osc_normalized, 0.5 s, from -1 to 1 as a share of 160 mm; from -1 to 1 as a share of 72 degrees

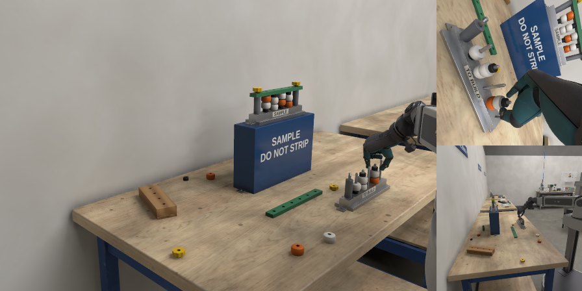R 282 -592 91, 0 -42 -91, 100 0 0, 10, tips 15 26 122, 15 68 123, 7 35 82, -9 30 72, -18 31 64. Base. Camera 209 807 526, 39 -88 -27, -91 -41 0

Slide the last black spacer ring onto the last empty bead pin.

[-0.001, -0.002, 0.234, 0.000, 0.000, 0.000, 0.75, 0.000, 0.000, 0.000, 0.000, 0.000, 0.000, 0.000, 0.002, 0.010, 0.000, 0.007, 0.024, -0.003, 0.010, 0.018, 0.000, 0.000, 0.000]
